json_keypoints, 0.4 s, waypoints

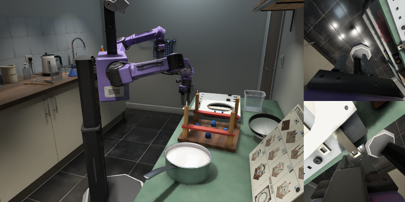R 509 -26 74, 0 0 -100, -84 -54 0, 44. L 411 345 302, 0 1 -100, 24 -97 -1, 42. Base. Camera 45 -1389 578, 16 93 -32, 98 -17 -2
{"right": {"points": [508.4, -25.5, 194.3, 536.0, -8.8, 74.4, 482.0, -43.3, 74.3]}, "left": {"points": [411.0, 344.7, 422.0, 418.3, 315.1, 301.8, 403.6, 375.4, 302.1]}, "base": [0.0, 0.0, 0.000]}

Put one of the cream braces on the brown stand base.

{"right": {"points": [520.0, -32.0, 194.0, 552.0, -30.7, 74.0, 488.1, -34.9, 74.0]}, "left": {"points": [411.2, 344.5, 421.9, 418.4, 315.0, 301.8, 403.7, 375.2, 302.1]}}
